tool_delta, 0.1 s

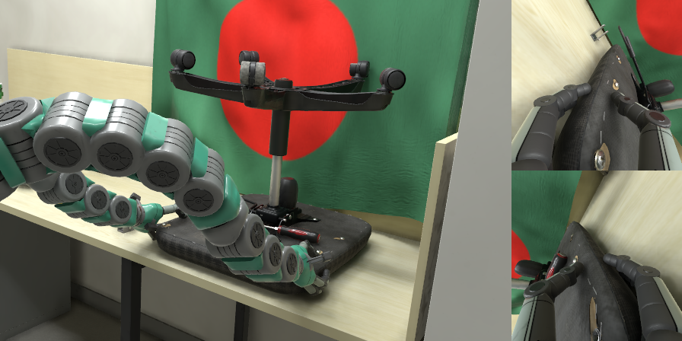R 189 537 1224, 51 34 79, 33 77 -55, 39, tips 0 -27 146, 12 17 147, -12 40 147. L -188 538 1468, 58 34 74, 63 -77 -14, 38, tips 0 29 146, 12 -16 147, -12 -37 147. Camera 591, 2 25 97, 100 -7 0

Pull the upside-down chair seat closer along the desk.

R500500500500500500480t500525490i500482492m500480497 L500500500500500500476t500484495i500511496m500511498
